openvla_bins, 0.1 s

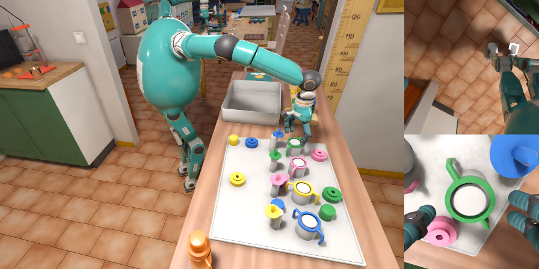R 374 6 873, 7 79 61, -25 -58 78, 72, tips 0 -45 145, 12 44 146, -12 44 146. L 23 -751 1594, 7 79 60, 35 55 -76, 126, tips 0 75 145, 12 -74 147, -12 -74 147. Base. Camera 1475, -6 -79 -61

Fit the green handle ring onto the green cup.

128 128 128 128 128 128 148 128 128 128 128 128 128 128 128 128 128 128 128 128 128 128 255 128 128 128 128 128 128 128 128 128 128 128 128
